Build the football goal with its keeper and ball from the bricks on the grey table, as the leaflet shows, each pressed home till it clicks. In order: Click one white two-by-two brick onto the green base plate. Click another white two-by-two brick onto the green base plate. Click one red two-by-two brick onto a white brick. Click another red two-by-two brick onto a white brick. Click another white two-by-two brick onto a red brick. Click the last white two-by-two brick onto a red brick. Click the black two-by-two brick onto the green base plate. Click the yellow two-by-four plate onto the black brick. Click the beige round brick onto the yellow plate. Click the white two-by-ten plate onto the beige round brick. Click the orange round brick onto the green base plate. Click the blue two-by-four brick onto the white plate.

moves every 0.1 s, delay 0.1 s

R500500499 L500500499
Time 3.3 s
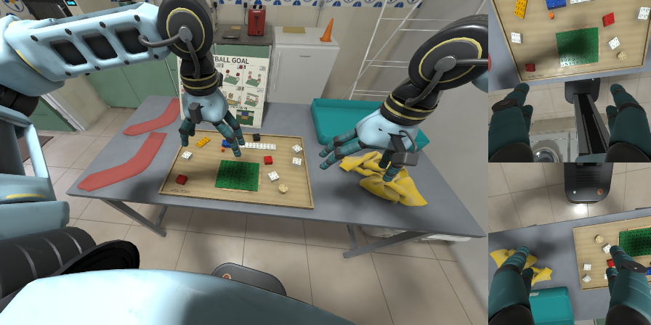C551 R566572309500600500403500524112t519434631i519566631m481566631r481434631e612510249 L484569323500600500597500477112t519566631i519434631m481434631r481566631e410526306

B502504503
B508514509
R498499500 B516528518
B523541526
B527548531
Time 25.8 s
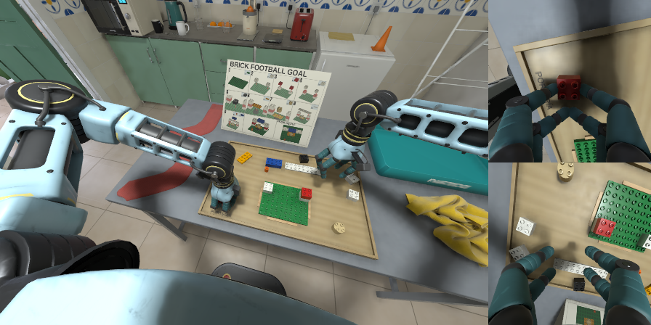C551 R573606328499600494400498495043t519470631i519530631m481529631r481470631e613534267 L488627311500600499541500591025t519520630i519478631m481494626r481506626e418544314

R513503504501495500500 L502496500t500478491i500534483m500517490r500483490
R536510513502486500500 L507489501500499500500t500476489i500536481m500519488r500481488
R558516521503477500500 L519483505500497500500i500537481
R571521526504471500500 L537480510500495500500r500481488e534489512
R568523524504472499500 L553480515499493501500t500477490i500537480
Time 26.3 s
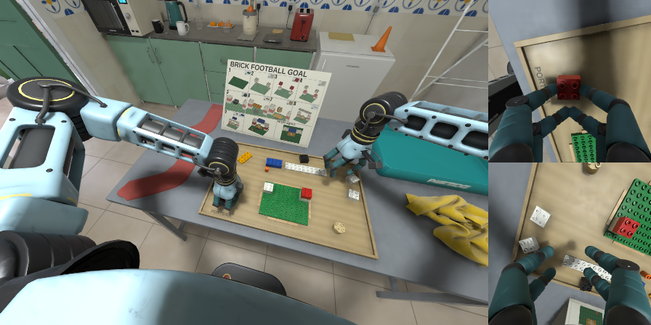C551 R584609333499600496402498480043t519470631i519530631m481529631r481470631e614536267 L492624312500600499540500592025t519519630i519478631m481495626r481505626e419543315

R554523518504477499500 L562482518499492500500
R535519511503485499500 L566485518499492500500
R518512505 L567486518499491499500
L562489517499492499500
L555494515499493499500
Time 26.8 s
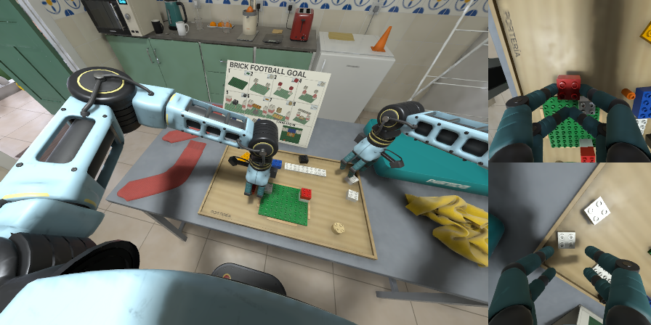C551 R601618339499600499410499456043t519470631i519530631m481529631r481470631e615542266 L515618319499600497529503596025t519519630i519478631m481495626r481505626e440541320

L540500511500495499500
L524504506
L509506502
R498498499 L501506501
L499504500
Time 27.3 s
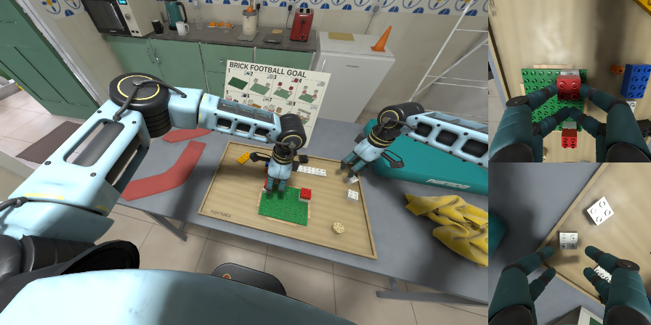C551 R601618339500600500410500456043t519470631i519530631m481529631r481470631e615543266 L528619323499600497524503597025t519519630i519478631m481495626r481505626e455544320

hold
L499501499
hold
hold
hold
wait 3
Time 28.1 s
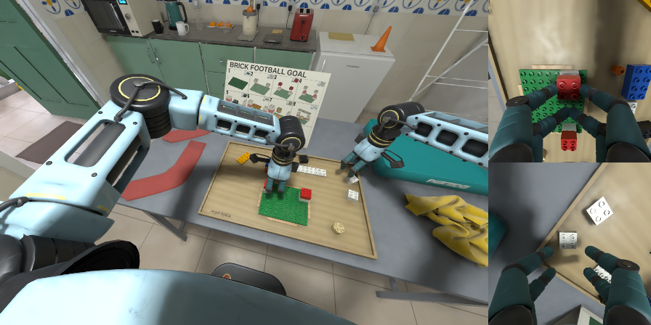C551 R601618339500600500410500456043t519470631i519530631m481529631r481470631e615543266 L529620323500600497524503597025t519519630i519478631m481495626r481505626e455544320

R498499499
hold
hold
hold
L499500499
L499501499
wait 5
L499501500
L499502500499500501500
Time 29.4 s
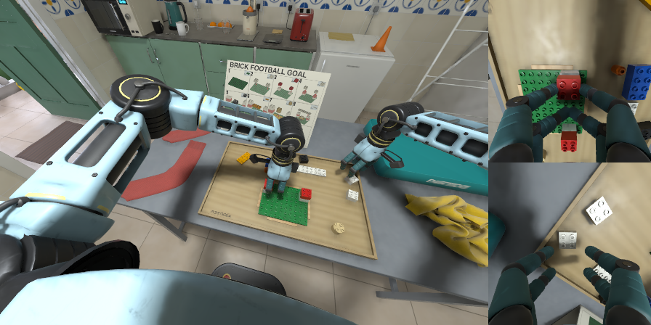C551 R601618339500600500410500456043t519470631i519530631m481529631r481470631e615543266 L529620323500600497524503597025t519519630i519478631m481495626r481505626e455544320

L499503500
L498504499
L498505499
L498507499500500499500
L499509499
